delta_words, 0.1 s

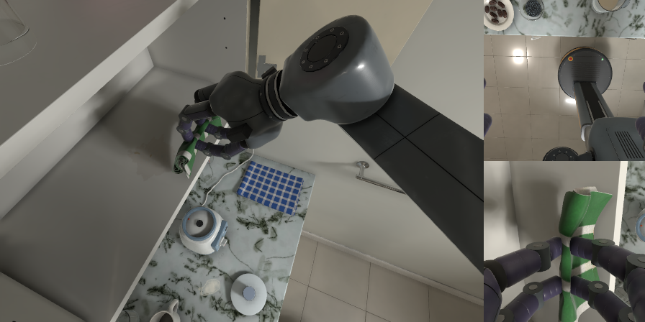R -78 326 273, -67 68 28, 63 73 -25, 1, tips 22 -7 176, 22 13 175, -22 11 174, -22 -9 175. L -6 236 -517, 0 100 0, 37 0 93, 151, tips 22 88 176, 22 -88 176, -22 -88 176, -22 88 176. Camera 1852, 0 85 53, 100 0 0

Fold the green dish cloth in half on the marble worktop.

R right 47 down 10 away 8 tipnear 2 tipright 4 close 1t500531480i500458474m500461475r500541474 L left 1
